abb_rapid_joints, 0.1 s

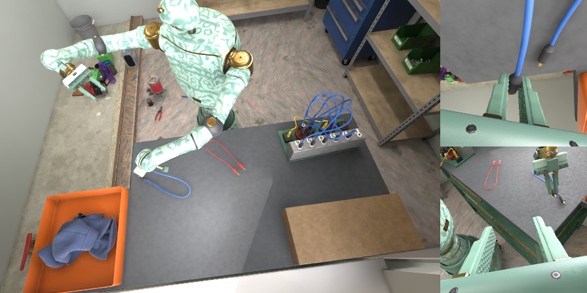R joints 85 61 -50 89 -81 105 -87, 489 -251 311, 1 84 -54, 100 -1 0, 50. L joints 88 10 -79 47 -102 83 100, 635 13 76, 3 -52 -86, 100 5 1, 14. Torso joints 314. Base. Camera 754 586 1028, -36 -28 -89, -50 86 -7
T_ROB_R: MoveAbsJ [84.6,60.8,-49.7,89.1,-81.2,105.5,-86.6], vmax, fine, tool0;
T_ROB_R: g_MoveTo 49.9;
T_ROB_L: MoveAbsJ [87.9,9.9,-79.3,46.8,-102.4,83.4,100.2], vmax, fine, tool0;
T_ROB_L: g_MoveTo 14.4;
Set_torso [314.0];
Set_base [0.0,0.0,0.0];

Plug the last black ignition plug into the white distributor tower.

T_ROB_R: MoveAbsJ [84.3,60.7,-49.4,89.9,-81.1,104.3,-85.2], vmax, fine, tool0;
T_ROB_L: MoveAbsJ [94.2,9.9,-80.9,48.4,-101.7,90.9,97.6], vmax, fine, tool0;
T_ROB_L: g_MoveTo 0.3;
Set_base [0.1,0.0,0.0];
